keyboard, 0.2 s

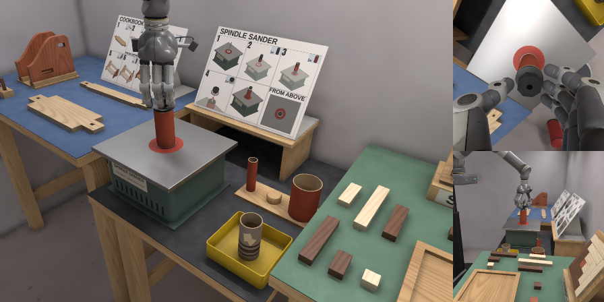R -168 360 860, 0 100 0, 1 0 -100, 49, tips 0 -37 176, 30 34 178, 0 35 178, -30 35 178. Camera 1399, 1 53 85, 100 -3 0

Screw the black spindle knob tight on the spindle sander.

> s1 q22
